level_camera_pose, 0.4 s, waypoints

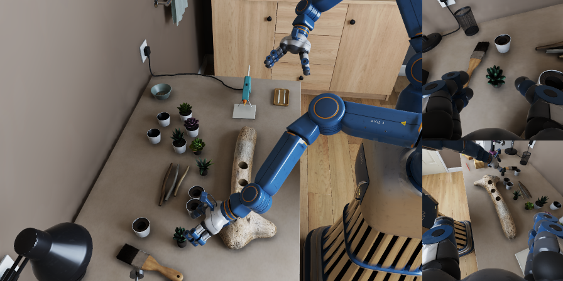R 241 692 1086, -39 59 -71, -87 1 49, 115, tips 0 -72 116, 15 70 117, -15 70 117. L -93 924 590, -84 55 -2, 10 18 98, 66, tips 0 45 116, 15 -44 117, -16 -43 118. Camera 1027, -3 69 72, 100 5 0
R560673522461559429413501549115t500500500i500500500m500500500 L477731398416555498510518598066t500500500i500500500m500500500

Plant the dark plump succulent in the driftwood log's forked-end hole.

L465741398416555499511518598066t500500501i500500501
